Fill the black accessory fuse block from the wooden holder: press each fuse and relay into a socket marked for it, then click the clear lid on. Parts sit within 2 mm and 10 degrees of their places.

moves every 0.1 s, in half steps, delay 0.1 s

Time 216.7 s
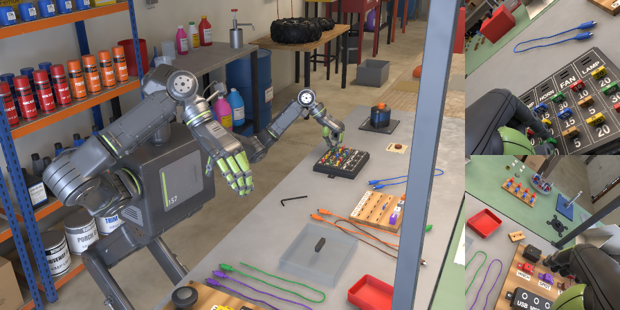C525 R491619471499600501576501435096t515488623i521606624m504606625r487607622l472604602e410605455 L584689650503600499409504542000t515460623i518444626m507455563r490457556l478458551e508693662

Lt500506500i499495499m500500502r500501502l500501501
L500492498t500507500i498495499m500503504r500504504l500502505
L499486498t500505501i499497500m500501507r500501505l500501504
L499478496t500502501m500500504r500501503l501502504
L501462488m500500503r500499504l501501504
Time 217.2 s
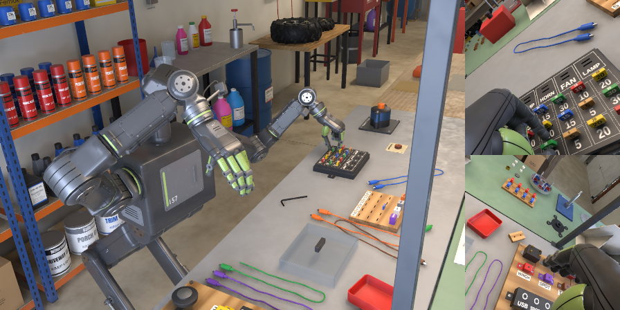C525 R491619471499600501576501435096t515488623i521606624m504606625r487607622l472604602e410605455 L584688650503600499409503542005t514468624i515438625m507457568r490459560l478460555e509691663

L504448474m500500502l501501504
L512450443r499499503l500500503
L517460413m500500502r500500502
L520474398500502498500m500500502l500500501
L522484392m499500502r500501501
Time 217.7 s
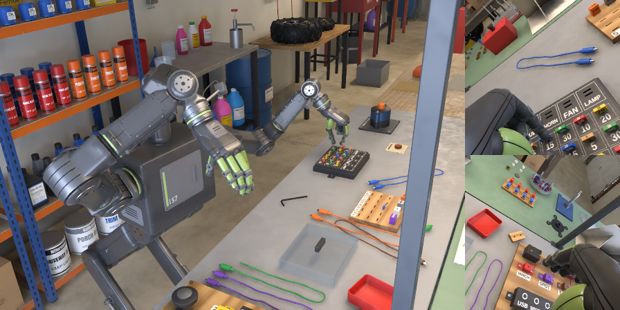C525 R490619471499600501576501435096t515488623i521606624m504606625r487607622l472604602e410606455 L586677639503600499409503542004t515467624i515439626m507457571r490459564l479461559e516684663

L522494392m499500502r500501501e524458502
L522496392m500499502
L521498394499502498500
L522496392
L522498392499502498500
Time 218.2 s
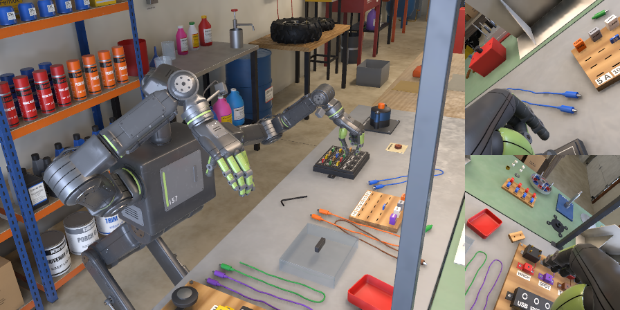C525 R491619471499600501576501435096t515488623i521606624m504606625r487607622l472604602e410606455 L593676610504600499410504543005t515467624i516439625m506457574r490460566l479461560e524671662

L522498392
L521498394499502498500
L522496392
L522498392499502498500e536394443
L522502392
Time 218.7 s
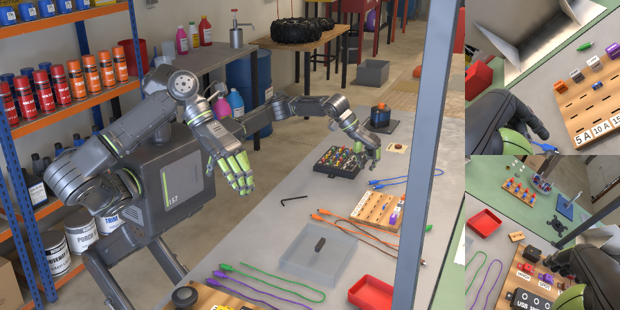C525 R491619471499600501576501435096t515488623i521606624m504606625r487607622l472604602e410605455 L599676578504600499411504545005t515467624i515439625m507456574r490460566l479461560e536638652

L522512392496502499500
L520520398496502499500
L514534423499502498500
L510540451
L505534479
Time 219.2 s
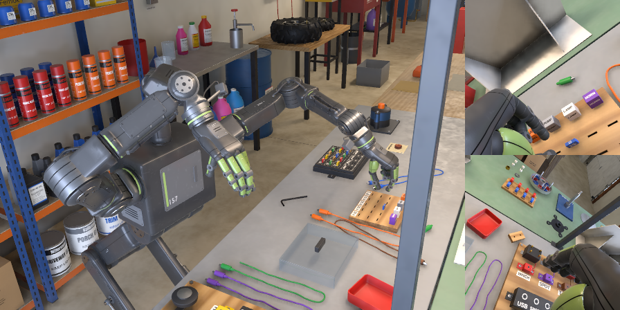C525 R491620470499600501576501435096t515488623i521606624m504606625r487607622l472604602e410605455 L604683554504600498412505547005t515467624i515439625m507456574r490460566l479461560e544625632

L499520494
L498508500
L498500501
hold
hold
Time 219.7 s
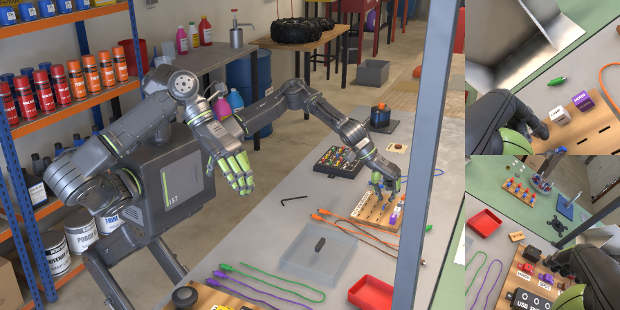C525 R491619471499600501576501435096t515488623i521606624m504606625r487607622l472604602e410605455 L605687552505600498412505547005t515467624i515439625m507456574r490460566l479461560e544626632

hold
hold
hold
L496496501
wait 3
L498506501500502502500
L496514501497502503500
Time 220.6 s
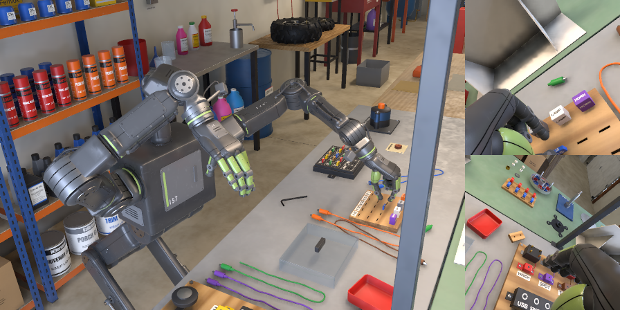C525 R491620471499600501576501435096t515488623i521606624m504606625r487607622l472604602e410605455 L604687552505600498412505547005t515467624i515439625m507456574r490460566l479461560e544626632

L496518501
L498516500
L498514500
L498512500
L496508499
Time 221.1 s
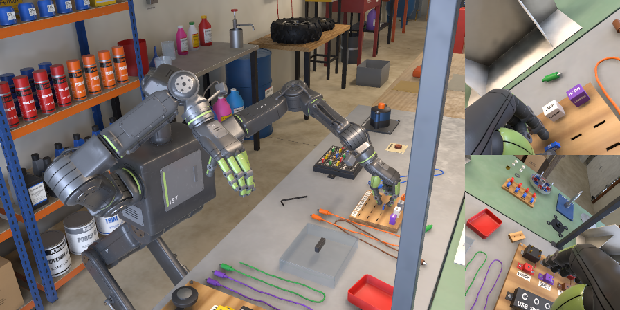C525 R491620471499600501576501435096t515488623i521606624m504606625r487607622l472604602e410605455 L604692552503600496412505547005t515467624i515439625m507456574r490460566l479461560e545628632

hold
L498500501
L498498501t500495500i500505500
hold
Lt500495500i500506500
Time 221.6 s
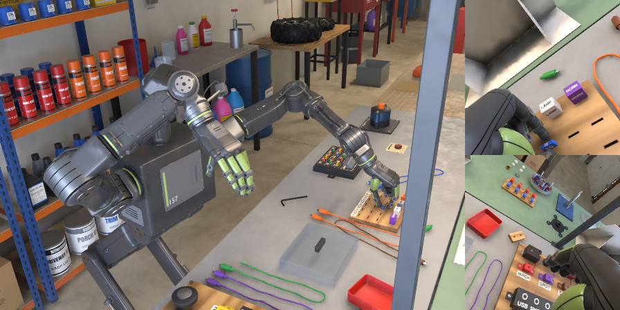C525 R491620471499600501576501435096t515488623i521606624m504606625r487607622l472604602e410605455 L604693553503600496412505547002t515465625i516441626m507456574r490460566l479461560e545628632

Lt501495500i501506500
Lt500495500i501506500
Lt500498499i500503499
Lt501494497i501507497m500500498r500500499l500500499
Lt502489495i502510495m500500497r500500497l501500497
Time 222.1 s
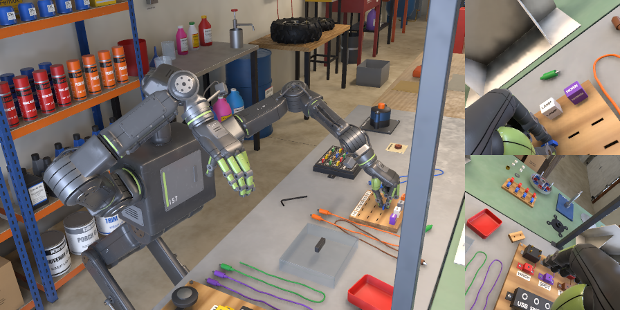C525 R491620471499600501576501435096t515488623i521606624m504606625r487607622l472604602e410605455 L604693552503600496412505547000t515463625i516446626m507456574r490460566l479461560e545628632

Lt501487495i501508496m500500497
Lt501488496m500500497r500500497l501499497
Lt501490497i502509496m500500497r500500497l501500497
Lm500500497l500500498
Lm500500497r500500497l500500498
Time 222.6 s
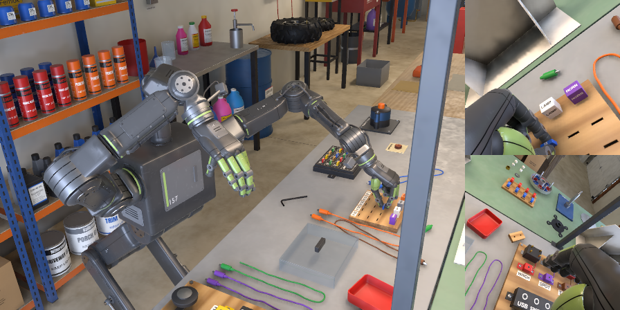C525 R491620471499600501576501435096t515488623i521606624m504606625r487607622l472604602e410605455 L604693553503600496412505547000t515461624i516445625m507456569r490460561l479461555e545628632

L498496500
L498490500m500500497r500499497l500499498
L496480501
L495460505m500500497l500499498
L494444515r499499499
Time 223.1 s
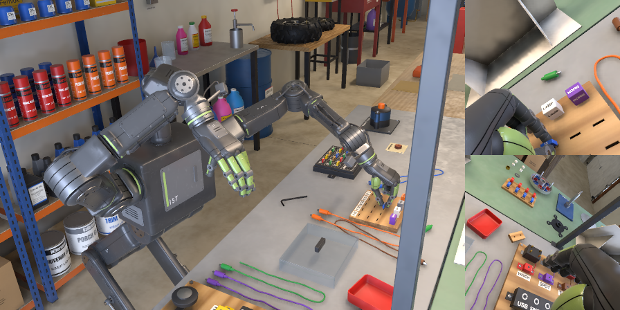C525 R491620471499600501576501435096t515488623i521606624m504606625r487607622l472604602e410605455 L604691553503600496412505547000t515461624i517445625m507456565r490459557l479460553e544627633

L490434541e482508543
L485438570m500499499r499499499l500499499
L484456593502500500500
L482474601
L481488604
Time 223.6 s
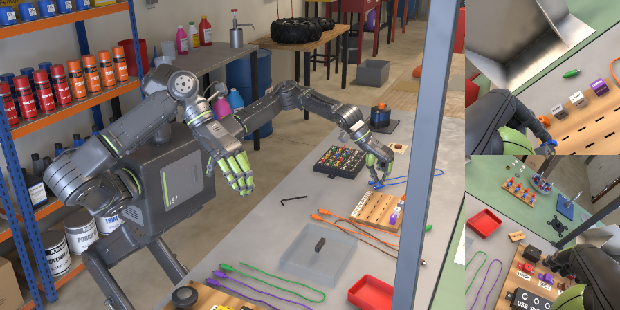C525 R491619471499600501576501435096t515488623i521606624m504606625r487607622l472604602e410605455 L602677566504600496412505547000t515461624i517445625m507455563r490458556l478458551e539632645

L481496604
L481500604
L481500606
L481500606e467600519
L481500606e469582511
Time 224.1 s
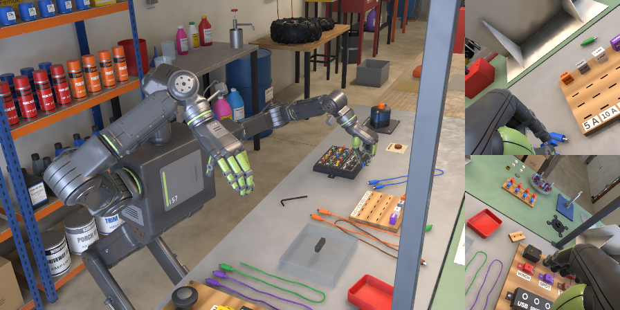C525 R491619471499600501576501435096t515488623i521606624m504606625r487607622l472604602e410605455 L597676597504600496412506547000t515461624i517445625m507455563r490458556l478458551e527665661

L481500606e470568507
L483498605
L483498605t502491497r500499499
L483500607
L483502607
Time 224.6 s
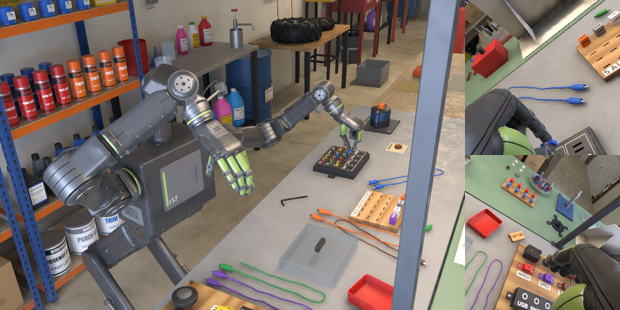C525 R491619471499600501576501435096t515488623i521606624m504606625r487607622l472604602e410605455 L593676626504600496412506547000t515461624i517445625m507455563r490458556l478458551e520680662

L483504605
L484512603
L485520597
L488534575
L491540545e478518505
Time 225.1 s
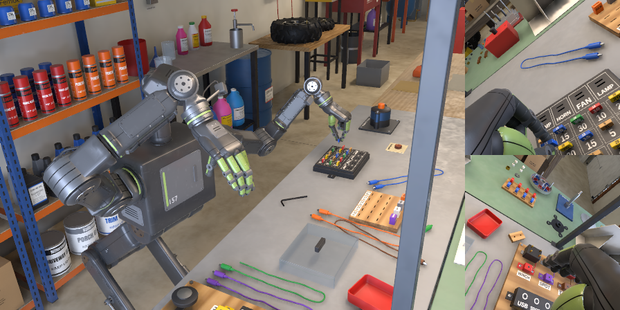C525 R491619471499600501576501435096t515488623i521606624m504606625r487607622l472604602e410606455 L589680653504600497412505547000t515461624i517445625m507455563r490457556l478458551e515686662

L495534519
L499520506
hold
hold
hold
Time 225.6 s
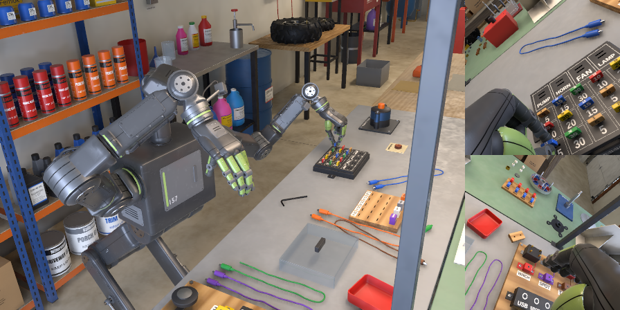C525 R491619471499600501576501435096t515488623i521606624m504606625r487607622l472604602e410606455 L588686658504600498412505547000t515461624i517445625m507455563r490457556l478458551e512689663

hold
hold
L501498496
hold
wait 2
L498500500499494496500t503491497
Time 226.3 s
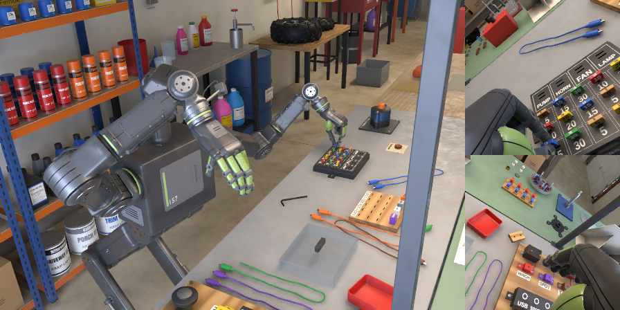C525 R491619471499600501576501435096t515488623i521606624m504606625r487607622l472604602e410606455 L588686658504600498412505547000t515461624i517445625m507455563r490457556l478458551e513689663

L498502500499490494500
L498502500499492494500
L500502498500496498500
L500506498
L500508498
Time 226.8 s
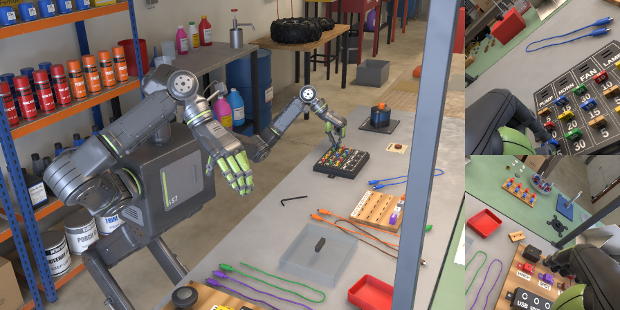C525 R490619471499600501576501435096t515488623i521606624m504606625r487607622l472604602e410606455 L588688658508600498409508542000t516461624i517445625m507455563r490457556l478458551e511691662

L498504500
L498502500
hold
hold
L498504500501500504500t503483494i503518493m500500501r500500501l501500501
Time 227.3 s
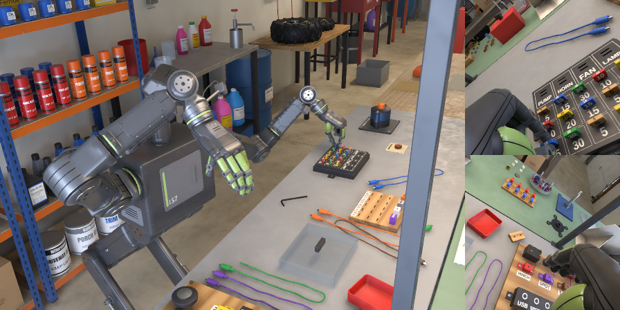C525 R490619471499600501576501435096t515488623i521606624m504606625r487607622l472604602e410606455 L588688658508600498410508542000t516461624i517445625m507455563r490457556l478458551e511692662

L498508500502500507500t504473487i505529485
L496510499504500509500t504469484i503534480
L496514499i499534479m500500499
L498516501502500507500i505534480l500500499
L497520505t508470485i506533481r500499499
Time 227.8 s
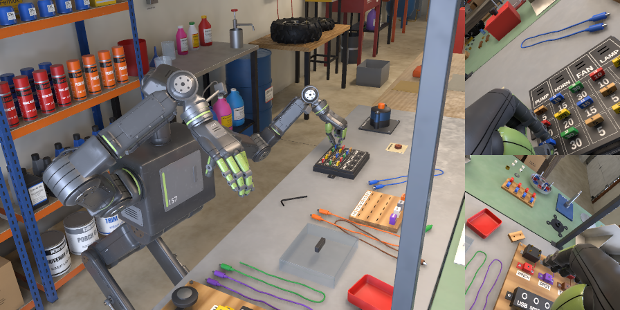C525 R490620470500600501576501435096t515488623i521606624m504606625r487607622l472604602e410606455 L588689657503600500409503542000t514459623i517446625m507455563r490457557l478458551e511690662

L497522505
L499524506
L499524506
Lt506470484
hold
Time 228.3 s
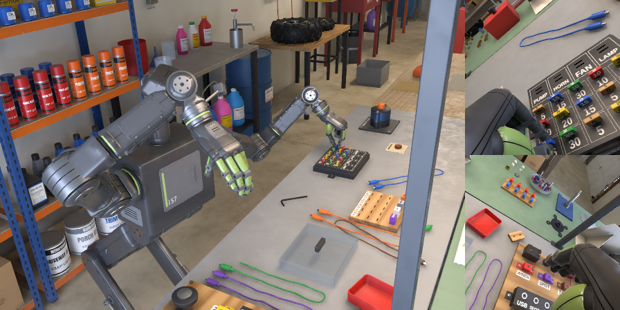C525 R490620470500600501576501435096t515488623i521606624m504606625r487607622l472604602e410606455 L588690657503600500409503542000t514459623i517446625m507455563r490457556l478458551e511691662

hold
L499514504500500502500t503484493i503518492
L501506502500500500500t501500500i500501500
L502500500500500500500t500502500i499498500
L502496500500500500500t500504500i499496500
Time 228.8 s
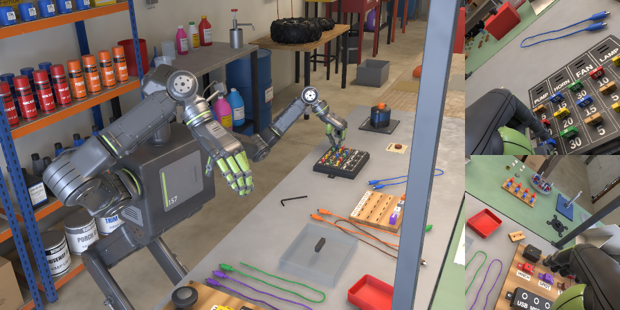C525 R490619471499600501576501435096t515488623i521606624m504606625r487607622l472604602e410606455 L588689658504600499409504542000t514461624i517444626m507455563r490457556l478458551e511691662

L500496500t500505500i499495499m500500502r500501502l500501501
L499492498t501506500i499495499m500503504r500502505l501502505
L497486497t501504501i499497500m500500505r500501504l500501504
L499478498m500502505r500503504l501502504
L500470498m499500507r500502504l500501504
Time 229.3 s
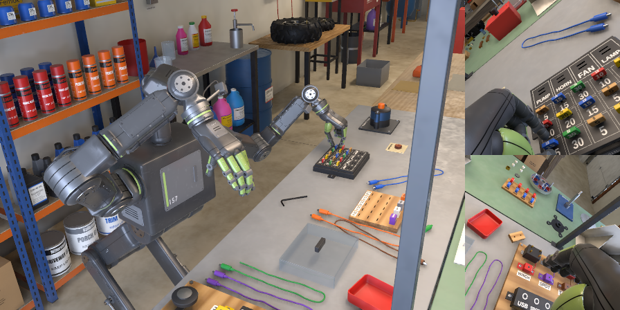C525 R491619471499600501576501435096t515488623i521606624m504606625r487607622l472604602e410606455 L588688658504600499409504542004t515467624i516438625m507456567r490458560l478460555e512690662

L500464498i500501500l501501504
L499460498m500499504
L499462498m500499502r500500502
L499476498l500500501
L498490500
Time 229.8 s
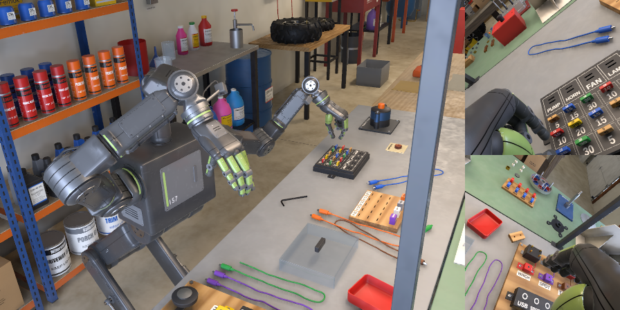C525 R491619471499600501576501435096t515488623i521606624m504606625r487607622l472604602e410606455 L588679658504600499409504542004t515467624i516439625m506456574r490460565l479461559e515684663

Lr500499501
hold
hold
Lt500505501i499493501
Lt500518503i499479503
Lt500533501i499465500
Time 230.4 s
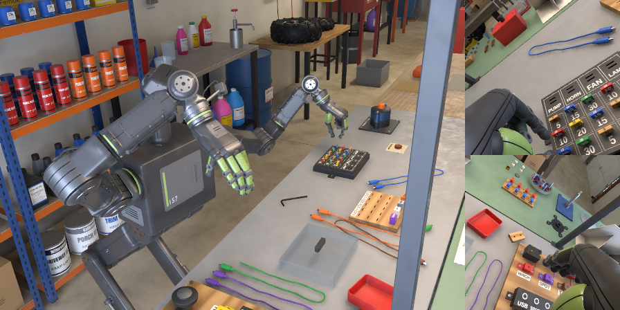C525 R491619471499600501576501435096t515488623i521606624m504606625r487607622l472604602e410606455 L588679658504600499409504542009t515470625i515436626m506456574r490460566l479461560e515684663

Lt500538498i500464497
Lt501528496i501476496
hold
hold
Lt500502499
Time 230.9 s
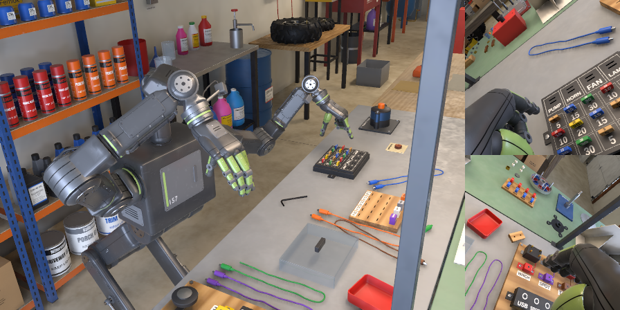C525 R491619471499600501576501435096t515488623i521606624m504606625r487607622l472604602e410606455 L588679658504600499409504542070t516511623i515396624m506456574r490460566l479461560e515684663

Lt500495501i500503501
Lt500485501i500512501
Lt499484498
L498500500t499487495i499511497
L498502500502502500500t500489488i500510488
L498502500501504502500t501489485i501513483
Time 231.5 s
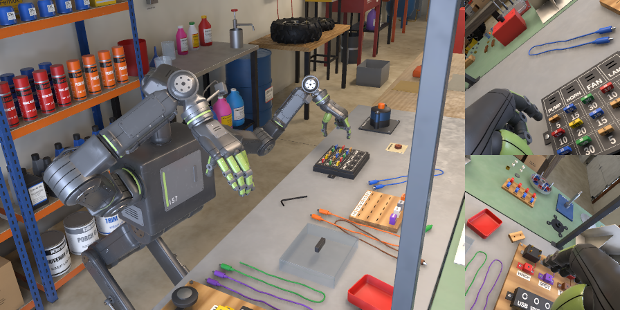C525 R491619471499600501576501435096t515488623i521606624m504606625r487607622l472604602e410606455 L588679658504600499409504542045t515493621i515411624m506456574r490460566l479461560e515684663

L496502499501504504500t501489488i501511486
L496502501501504504500t501488493i501510493
L496504501503504503500t501491497i501510498
L498504501503504505500t501489499i501512500e494492507
L496506501501504504500i501511500
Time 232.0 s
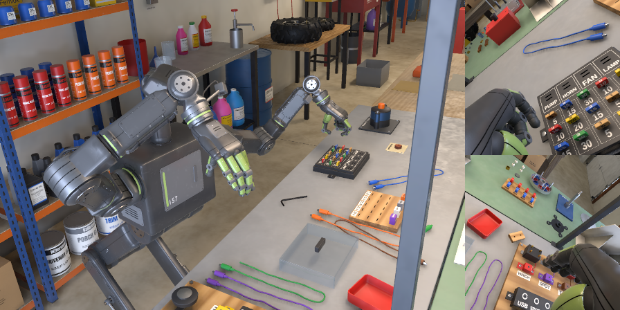C525 R491619471499600501576501435096t515488623i521606624m504606625r487607622l472604602e410606455 L587681659501600501411500546018t517476606i517430608m506456574r490460566l479461560e515683664

L496504501501504504500i501505500e492490508
L496504501501504504500t501495500i501504500e491488510
L498504501501504504500t500505500i501503499
L498506501501504504500t500504500i500502500
L498504501503504503500t500499500
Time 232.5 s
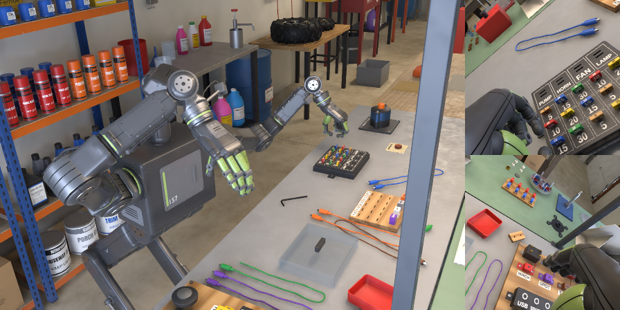C525 R491619471499600501576501435096t515488623i521606624m504606625r487607622l472604602e410606455 L587682659496600502413496549006t518469607i518439608m506456574r490460566l479461560e514681665

L496502501503504503500t500496500i500503500
L496502499t500495500i500505500
L498502500501502502500t500495500i500505500
Li501505500
L498498500t500497500i501505500
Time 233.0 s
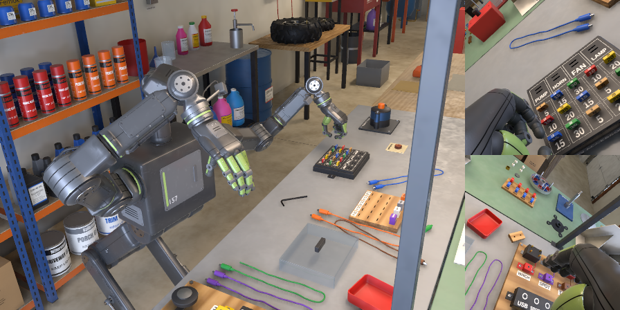C525 R491619471499600501576501435096t515488623i521606624m504606625r487607622l472604602e410606455 L586684660494600504414493551002t517467607i518443608m506456574r490460566l479461560e514681666

Lt500497500i501505500
hold
Lt500497499
Lt500496499
L499500498t500496499i500500499
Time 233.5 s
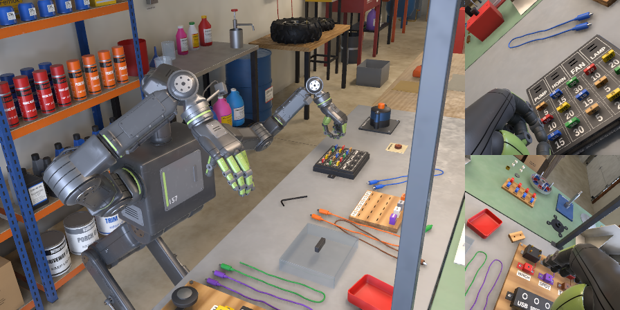C525 R491619471499600501576501435096t515488623i521606624m504606625r487607622l472604602e410606455 L586684660494600504414492551000t517462606i520449608m506456574r490460566l479461560e514681666

L499506498t500496500
L500516498500500502500t500500499i500502499
L500520500t500499498i500503498m500500498r500500498l500499498
L500522500m500500497r500500497l501500497
L500518498m500500497r500500497l501500497
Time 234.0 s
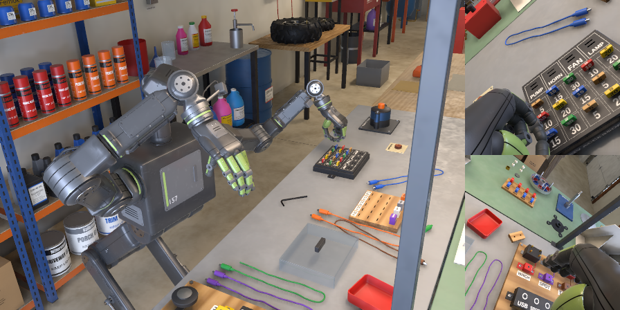C525 R491619471499600501576501435096t515488623i521606624m504606625r487607622l472604602e410606455 L586688660493600504414492551000t517461606i519449607m506456573r490460564l479461558e513683665

L499512498t501498500m500500497r500500497l500499498
L498510500m500500497r500499498
L500514500r500499498l500499499
L500518500500500502500t500498499
L500524502m500500499
